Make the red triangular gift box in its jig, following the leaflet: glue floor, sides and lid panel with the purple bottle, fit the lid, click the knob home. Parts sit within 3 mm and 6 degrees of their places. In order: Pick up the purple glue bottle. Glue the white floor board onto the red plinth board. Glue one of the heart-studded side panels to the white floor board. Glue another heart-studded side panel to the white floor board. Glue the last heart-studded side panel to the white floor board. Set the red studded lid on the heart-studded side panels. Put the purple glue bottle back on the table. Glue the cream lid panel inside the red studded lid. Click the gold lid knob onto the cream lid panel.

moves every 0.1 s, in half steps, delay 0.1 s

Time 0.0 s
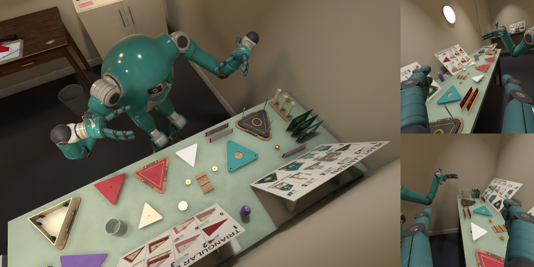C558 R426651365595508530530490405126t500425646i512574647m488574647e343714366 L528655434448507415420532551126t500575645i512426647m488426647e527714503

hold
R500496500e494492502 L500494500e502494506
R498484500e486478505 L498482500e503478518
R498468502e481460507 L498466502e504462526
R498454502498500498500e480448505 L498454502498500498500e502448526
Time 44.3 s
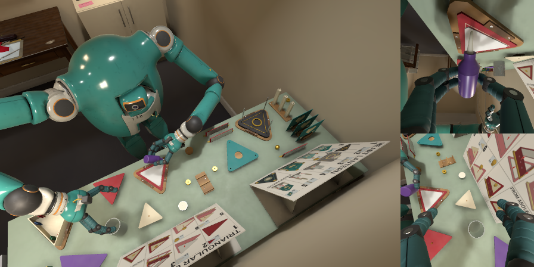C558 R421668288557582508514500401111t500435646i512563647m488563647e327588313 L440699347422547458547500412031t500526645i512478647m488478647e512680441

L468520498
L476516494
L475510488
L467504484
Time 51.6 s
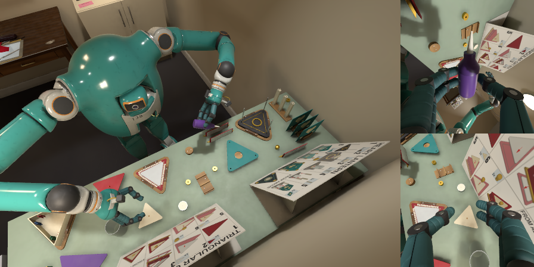C558 R441674290557582507513500401037t500470646i512524647m488524647e334625295 L500671376461556427533434432031t500526645i512478647m488478647e520653491

Rt500503500i500499500m500498500 L569458567474496468500
Rt500503500 L569458571474496468500e441514574
Ri500501500m500501500 L567456573474496466500
L565454575472494466500
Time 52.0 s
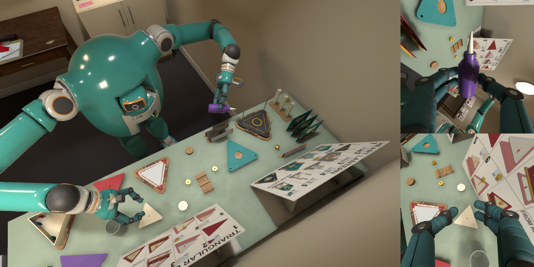C558 R441674290557582507513500401028t500476646i512521647m488521647e334625295 L515662390476549416517417447031t500526645i512478647m488478647e510649509

L561454576472494466500
L557456576470496466500
L549460570472496466500
L540464557478496472500
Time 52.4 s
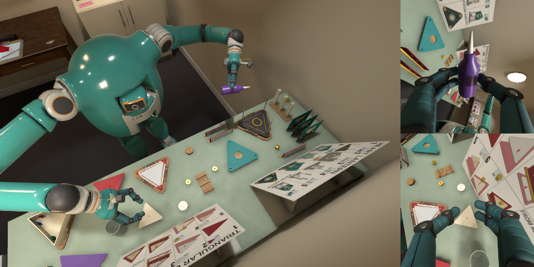C558 R441674290557582507513500401026t500478646i512521647m488521647e334625295 L529651406490535407496406466031t500526645i512478647m488478647e496661517

L527476538485496481500
L511490517493498491500
L502498504
hold
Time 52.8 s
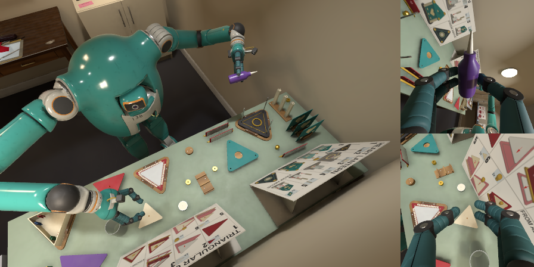C558 R441674290557582507513500401026t500478646i512521647m488521647e334625295 L535646415497525403482405476031t500526645i512478647m488478647e491668517

hold
B501502502
B505506508
B510513517
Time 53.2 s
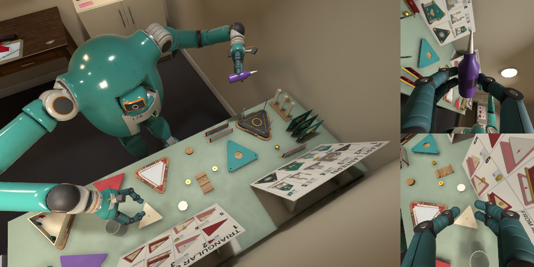C558 R442674290557582508513500401026t500478646i512521647m488521647e334625295 L535646416497525403482405476031t500526645i512478647m488478647e491668517

B516520527
B520526534
B523530540
B525533544
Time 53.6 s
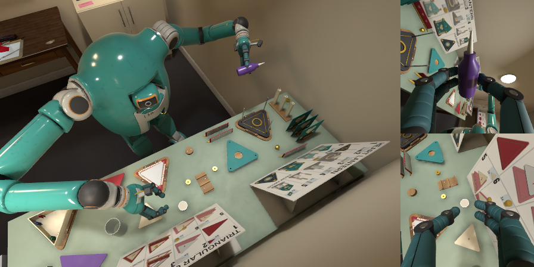C558 R464674296556582512521500402026t500478646i512521647m488521647e353625292 L546646429506525403484405475031t500526645i512478647m488478647e493668525

B526535547
B526536547
B526535546
B524532542
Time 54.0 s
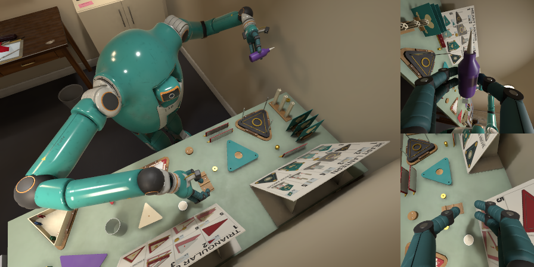C558 R499674310553582520535500406026t500478646i512521647m488521647e389625291 L562646453519525405488404473031t500526645i512478647m488478647e496668540

R498500500 B521528537
B517523531
B513517523
B508510513
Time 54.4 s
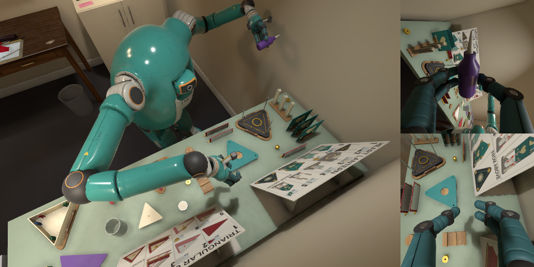C558 R524674324551582525545500410026t500478646i512521647m488521647e419625293 L572646472529524407491404472031t500526645i512478647m488478647e496668553

hold
hold
hold
hold
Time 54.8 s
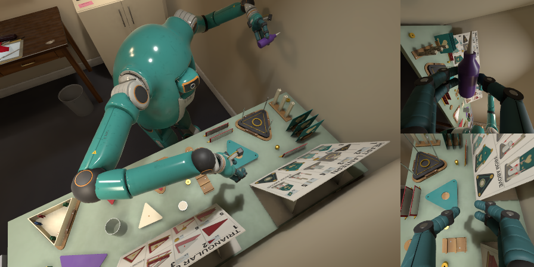C558 R527674326551582526546500411026t500478646i512521647m488521647e425625294 L572646475530524408491404472031t500526645i512478647m488478647e496668556

hold
hold
hold
R523508512
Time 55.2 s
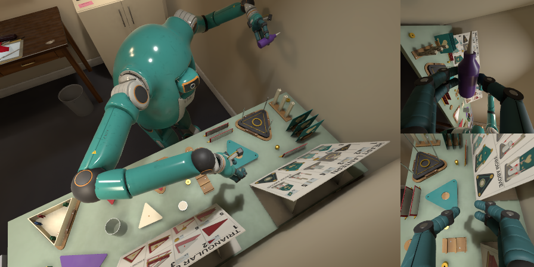C558 R527674326551582526546500411026t500478646i512521647m488521647e424625294 L573646475530524408491404472031t500526645i512478647m488478647e496668556

R550516528
R573522539
R587526544500502500500
R593528549
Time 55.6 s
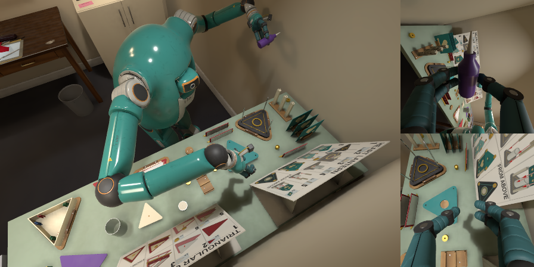C558 R539677332551582526546500411026t500478646i512521647m488521647e435634293 L573646475530525408491405472031t500526645i512478647m488478647e496668556

R595528551500502498500
R597528551
R597530551500504500500
R597530549
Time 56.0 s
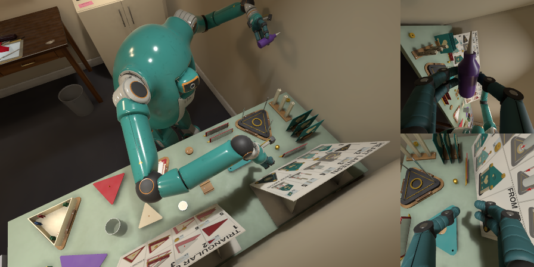C558 R560684343551582526545500411026t500478646i512521647m488521647e458646299 L573646475530525408491405472031t500526645i512478647m488478647e496668556

R597530549
R597530547500502498500
R597530547500504498500
R595530547 Li500510497m500508498
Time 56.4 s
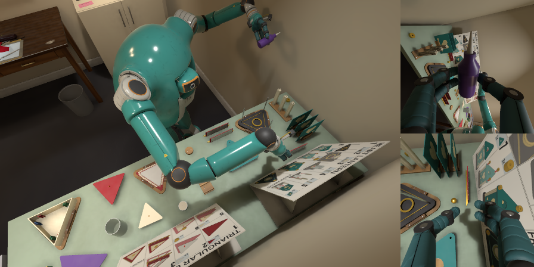C558 R581690353551582526543501410026t500478646i512521647m488521647e479652310 L573646475530525408491405472031t500526645i512478647m488478647e496668556

R591528545
R578524538498502498500e565492567
R562520530e550490556
R535510514500502498500
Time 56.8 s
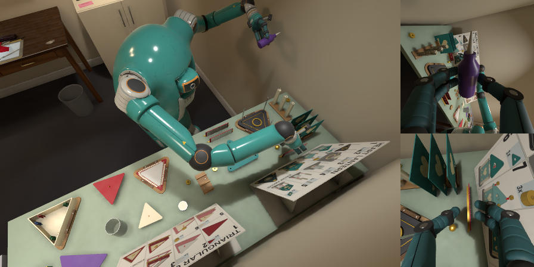C558 R599696363552582524543500409026t500478646i512521647m488521647e495653326 L573646475530525408491404472031t500525645i512478647m488477647e496668556

hold
hold
hold
hold
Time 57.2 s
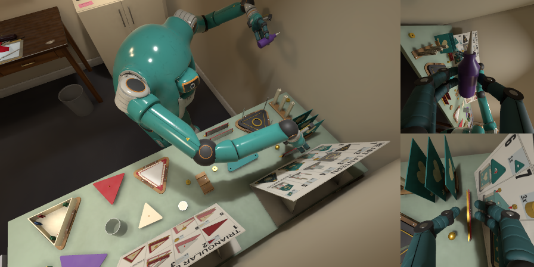C558 R601697364552582524542500409026t500478646i512521647m488521647e499652330 L573646475530525408491404472031t500525645i512478647m488477647e496668556

hold
R500518498
R498538496
R498550496
R500548496500502500500
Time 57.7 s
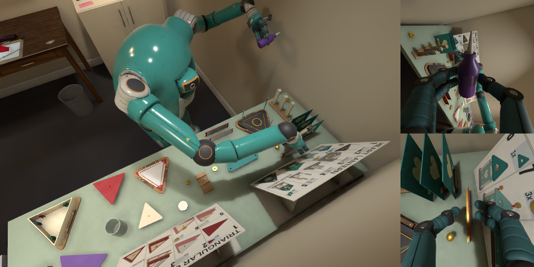C558 R601701363552582524542500409026t500478646i512521647m488521647e498654330 L573646475530524408491404472031t500525645i512478647m488477647e496668556

R502546498
R504540500
R504532500
R504526500
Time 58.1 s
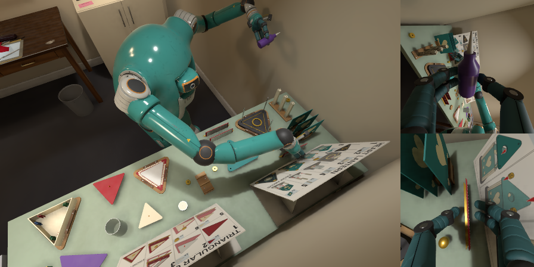C558 R602710363552582524541500409026t500478646i512521647m488521647e498658333 L573646475530524408491404472031t500525645i512478647m488477647e496668556

R504516500
R502510502
R502506500
hold
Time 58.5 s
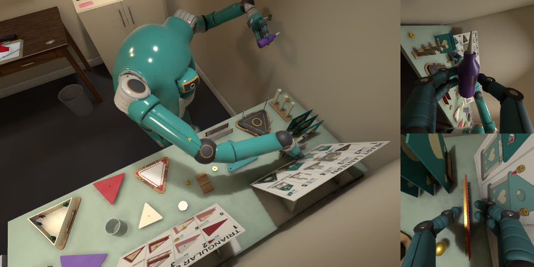C558 R602714363553582524541500409026t500478646i512521647m488520646e499660335 L573646475530524408491404472031t500525645i512478647m488477647e496668556

hold
hold
R500496498m500503501
R498492498
R498488498
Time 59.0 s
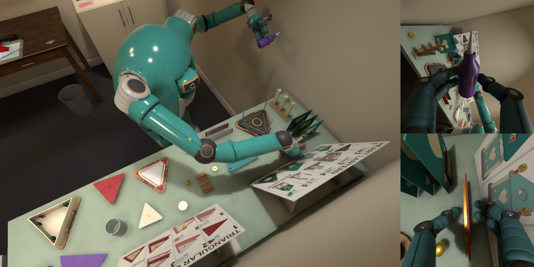C558 R602714363552582524541500409026t500478646i512521647m488520647e499660335 L573646475530525408491404472031t500525645i512478647m488477647e496668556

R498490500m500502500
Rm500500499
hold
R500500500m500499500
hold
Rt500504500i500496500m500496500
Rt500505500i500495500m500495500
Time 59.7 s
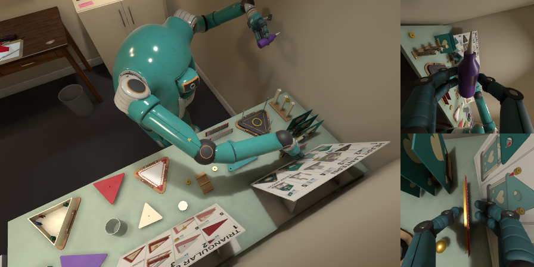C558 R602712363552582524541500409026t500478646i512521647m488521647e498659334 L573646475530524408491404472031t500525645i512478647m488477647e496668556

Rt500505500i500495500m500495500
Rt500505500i500495500m500495500
Rt500505500i500495500m500495500
Rt500505500i500495500m500495500
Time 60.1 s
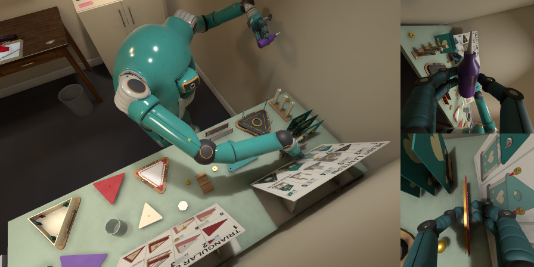C558 R602712363552582524541500409015t500484646i512516647m488516647e498659334 L573646475530524408491404472031t500525645i512478647m488477647e496668556

Rt500505500i500495500m500495500
Rt500505500i500495500m500495500
Rt500505500i500495500m500495500
Rt500505500i500494500m500495500
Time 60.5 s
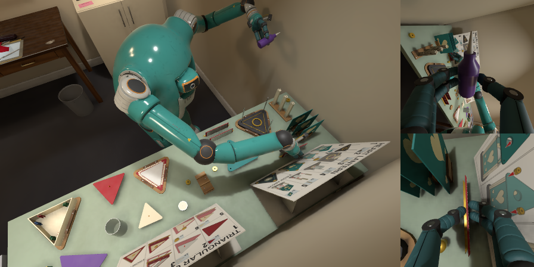C558 R602712363552582524541500409003t500490646i512510647m488510647e498659334 L573646475530524408491404472031t500525645i512478647m488477647e496668556

Rt500502499i500498499m500499499
Rt500505497i500496498m500497498
Rt500508496i500494497m500494497
Rt500509496i500494497m500493497
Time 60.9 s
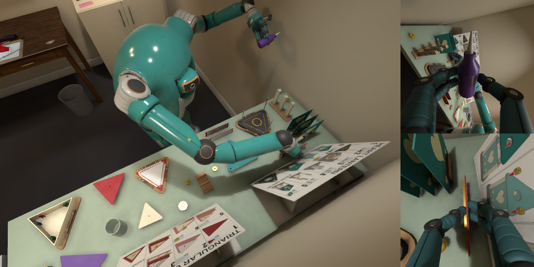C558 R602712363552582524541500409000t500491646i512508647m488509647e498659334 L573646475530524408491404472031t500525645i512478647m488477647e496668556

Ri500493497m500493497
hold
hold
R500488500
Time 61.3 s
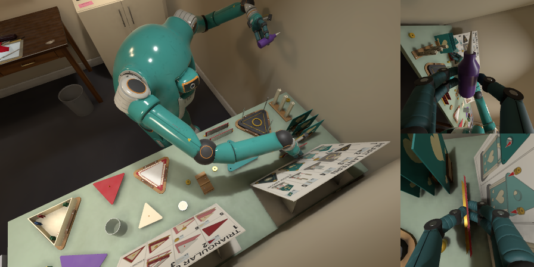C558 R602712363552582524541500409000t500492645i512508647m488508646e498659334 L573646475530524408491404472031t500525645i512478647m488477647e496668556

R500472500
R500452500
R498438502
R496424502e503462480
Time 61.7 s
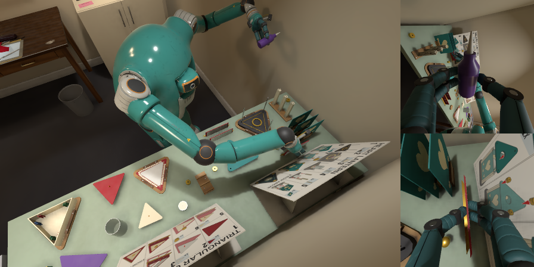C558 R602705363553582524541500409000t500492645i512508647m488508646e498657333 L573646475530524408491404472031t500525645i512478647m488477647e496668556

R494416502e504456478
R490416499500498500500
R482426497500496500500
R464442497500492500500
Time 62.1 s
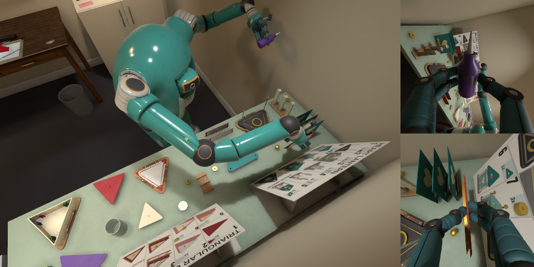C558 R600688363553582524542500409000t500492645i512508647m488508646e499649328 L573646475530524408491404472031t500525645i512478647m488477647e496668556

R442466498500486500500
R420494496500480500500
R406510497500476500500
R396520499500474500500
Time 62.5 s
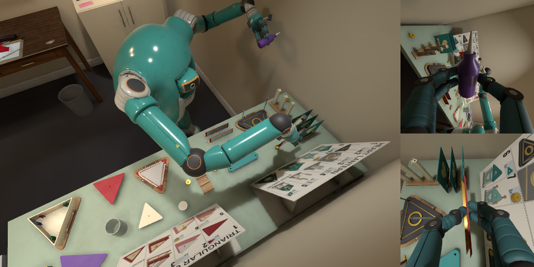C558 R586682363550582529552499414000t500492645i512508647m488508646e491648319 L573646475530524408491404472031t500525645i512478647m488477647e496668556

R394522499500474500500e422514444
R392526498500474500500e419508450
R394524499500474500500
R394522499500472500500
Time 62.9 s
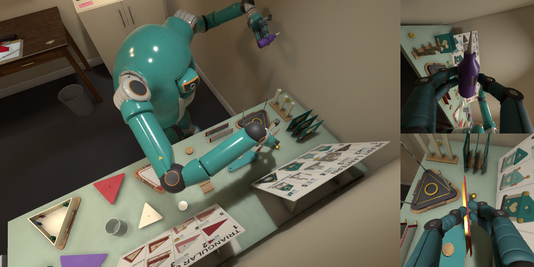C558 R563687362544581538567498425000t500492645i512508647m488508646e474651307 L573646475530524408491404472031t500525645i512478647m488477647e496668556

R392526498500472502500
R394524499502474500500
R396522499502474500500
R398522499500474500500
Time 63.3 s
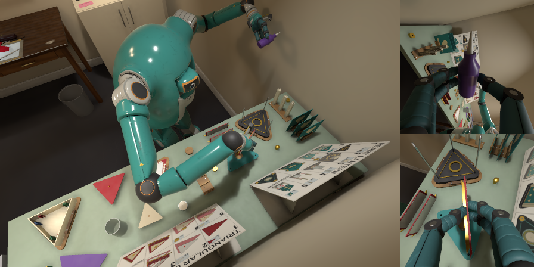C558 R540692362536581546580498440000t500492645i512508647m488508646e456652300 L573646475530524408491404472031t500525645i512478647m488477647e496668556

R402522499500474500500
R416520500500478500500
R434514499500484500500
R462508499500490500500
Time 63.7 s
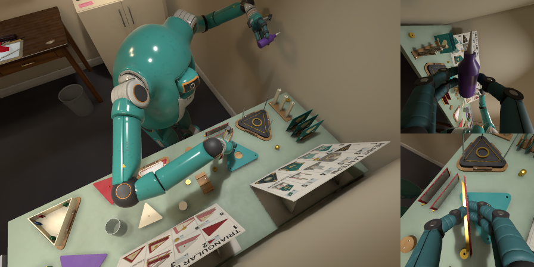C558 R520696362529581551589497454000t500492645i512508647m488508646e439649296 L573646475530524408491404472031t500525645i512478647m488477647e496668556

hold
hold
R502500500500500502500
hold
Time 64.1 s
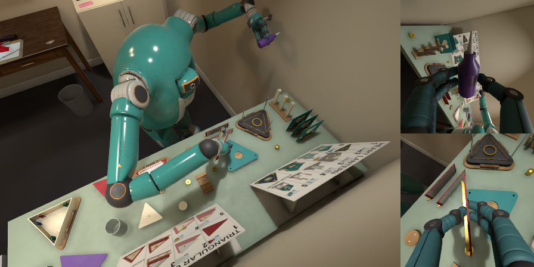C558 R517696362527581552590498457000t500492645i512508647m488508646e436647296 L573646475530524408491404472031t500525645i512478647m488477647e496668556

hold
B500500499
B498499493
B495499483
B491498470
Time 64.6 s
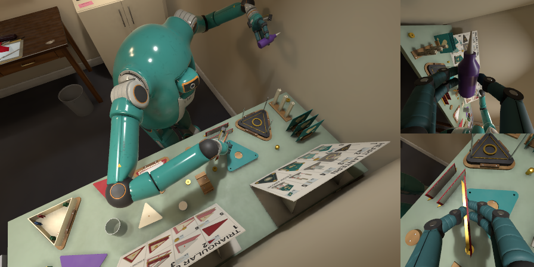C558 R517697362527581552590498456000t500492645i512508647m488508646e435648296 L573646474530525408491404472031t500525645i512478647m488477647e497668556

B488497458
B484496447
B482496438
B480496430
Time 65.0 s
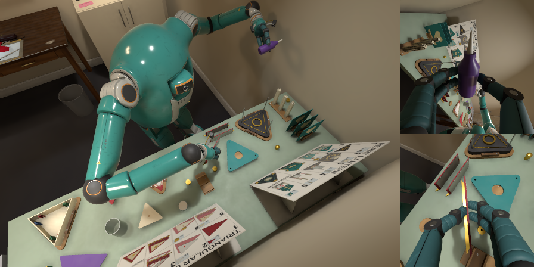C558 R503697355533581548584498446000t500492645i512508647m488508646e414648299 L572646460518525405488404473031t500525645i512478647m488477647e506668550

B479496426
B478496423
B478496423
B478496425
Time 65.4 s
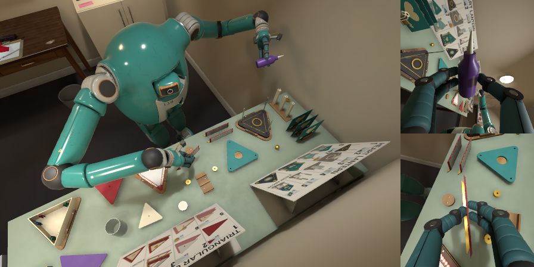C558 R475696347543581540570498429000t500492645i512508647m488508646e376648312 L566646435497524403482404476031t500525645i512478647m488477647e521668537

B479496429
B481496434
B484497442
B486497452
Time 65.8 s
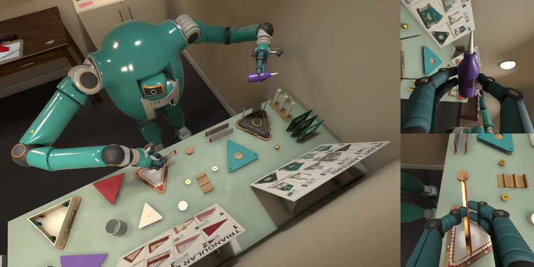C558 R447696346550581530553498415000t500492645i512508647m488508646e343648332 L554646412477524406478404481031t500525645i512478647m488477647e533668521

B489498463
B493498475
B497499488
hold
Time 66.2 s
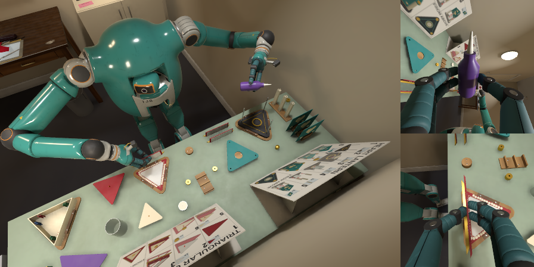C558 R432696348554581524543498410000t500492645i512508647m488508646e327648346 L546646401466524409475404484031t500525645i512478647m488477647e537668512

hold
hold
hold
hold
